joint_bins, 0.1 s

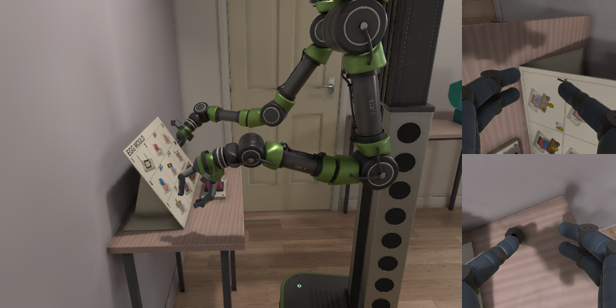R joints 13 27 67 53 -69 62, 760 -272 875, 63 1 -78, -10 -99 -10, 41, tips 0 -30 145, 12 28 147, -12 28 147. L joints 9 -20 127 15 -35 163, 508 267 929, 55 4 -83, 83 -3 55, 39, tips 0 29 146, 12 -27 147, -12 -27 147. Torso joints 634. Camera 243 1057 1362, 16 -92 -35, -99 -16 -4

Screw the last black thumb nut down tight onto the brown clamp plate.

124 129 127 121 121 115 82 128 128 128 128 128 128 128 128 128 128 128 128 128 128 128 79 128 128 128 128 128 128 128 128 128 128
